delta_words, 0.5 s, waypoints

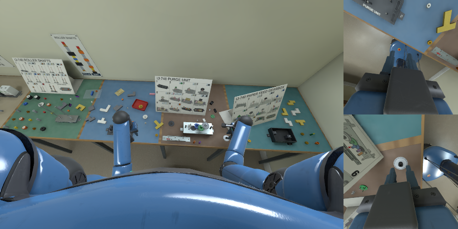R 420 868 319, 0 100 0, -5 0 -100, 30. L -249 766 290, 0 100 0, 97 0 25, 33. Base. Camera 1726, 0 87 50, 100 0 0

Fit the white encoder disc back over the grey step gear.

R left 1 down 41 L right 0 B500500500
